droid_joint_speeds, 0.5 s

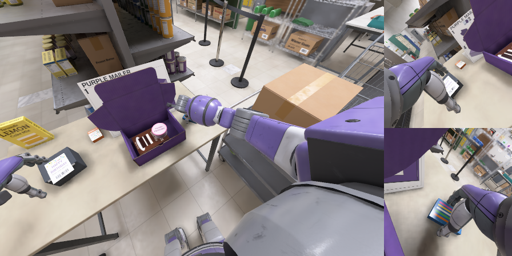R joints 57 21 -61 58 12 -71 89, 575 -224 816, 0 0 -100, 69 -73 0, 75, tips 15 1 125, 21 91 125, 4 91 125, -12 92 122. L joints 50 97 -65 136 26 -46 76, 363 340 1019, 14 2 -99, -99 -9 -14, 92, tips 15 7 124, 21 -100 125, 4 -100 125, -12 -101 122. Torso joints 523. Base. Camera 90 -29 1410, 54 -23 -81, -39 -92 0

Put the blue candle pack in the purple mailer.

[0.00, 0.00, 0.00, 0.00, 0.00, 0.00, 0.00, 0.41, 0.000, 0.017, -0.001, 0.000, -0.019, 0.000, 0.000, -0.018, 0.000, 0.000, -0.018, 0.000, 0.00, 0.00, 0.00, 0.00, 0.00, 0.00, 0.00, 0.04, 0.000, 0.000, 0.000, 0.000, 0.000, 0.000, 0.000, 0.000, 0.000, 0.000, 0.000, 0.000, 0.000, 0.000, 0.000, 0.000]
